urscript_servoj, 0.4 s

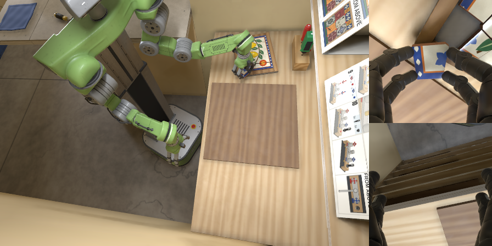R joints 0 -46 91 72 111 158 10, 392 -200 972, 0 0 -100, -19 98 0, 126, tips 18 -74 147, 18 74 147, -18 74 147, -18 -74 147. L joints 24 -25 83 51 129 136 -9, 448 365 937, 4 2 -100, 40 92 4, 40, tips 18 27 147, 18 -29 146, -18 -26 146, -18 25 146. Torso joints 745. Base. Camera 754 -343 2050, -35 23 -91, 82 54 -18
servoj([0.0084, -0.8097, 1.5802, 1.2626, 1.9355, 2.7620, 0.1662]) # right
rq_move(0) # right
set_thumb([0.018, -0.074, 0.147]) # right
set_index([0.018, 0.074, 0.147]) # right
set_middle([-0.018, 0.074, 0.147]) # right
set_ring([-0.018, -0.074, 0.147]) # right
servoj([0.4258, -0.4362, 1.4488, 0.8983, 2.2534, 2.3660, -0.1491]) # left
rq_move(174) # left
set_thumb([0.018, 0.027, 0.147]) # left
set_index([0.018, -0.029, 0.146]) # left
set_middle([-0.018, -0.026, 0.146]) # left
set_ring([-0.018, 0.025, 0.146]) # left
set_torso([0.745])
set_base([0.000, 0.000, 0.0000])

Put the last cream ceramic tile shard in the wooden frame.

servoj([0.0083, -0.8169, 1.6010, 1.2519, 1.9272, 2.7708, 0.1582]) # right
servoj([0.5359, -0.4521, 1.4728, 0.8684, 2.3065, 2.2863, -0.7883]) # left
rq_move(204) # left
set_thumb([0.018, 0.014, 0.143]) # left
set_index([0.018, -0.010, 0.141]) # left
set_middle([-0.018, -0.008, 0.140]) # left
set_ring([-0.018, 0.008, 0.140]) # left
set_torso([0.742])
set_base([0.000, 0.000, 0.0001])
